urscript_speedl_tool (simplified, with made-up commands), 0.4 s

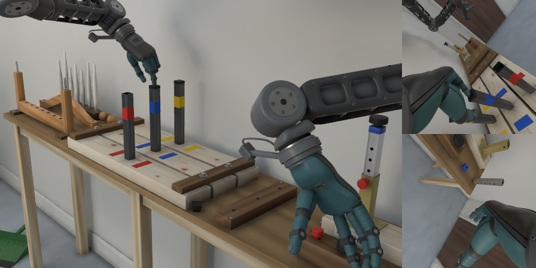R 182 369 554, -10 64 -76, 88 41 23, 96, tips 15 -12 123, 21 106 124, 4 106 125, -13 107 122. L -155 304 1373, 27 94 21, -68 3 73, 20, tips 15 -23 124, 14 -72 125, 6 -44 74, -10 -41 66. Base. Camera 565, 0 33 94, 100 -1 0

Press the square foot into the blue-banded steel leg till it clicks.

right: speedl(in_tool([0.000, 0.000, 0.000, 0.00, 0.00, 0.00]), a=5)
right: rq_move(0)
right: set_thumb([0.000, 0.000, 0.000])
right: set_index([0.000, 0.000, 0.000])
right: set_middle([0.000, 0.000, 0.000])
right: set_ring([0.000, 0.000, 0.000])
left: speedl(in_tool([-0.024, -0.006, -0.053, 0.00, 0.00, 0.00]), a=5)
left: rq_move(205)
left: set_thumb([0.000, 0.000, 0.000])
left: set_index([0.002, 0.002, 0.001])
left: set_middle([0.000, 0.000, 0.000])
left: set_ring([0.000, 0.000, 0.000])
set_base([0.000, 0.000, 0.000])
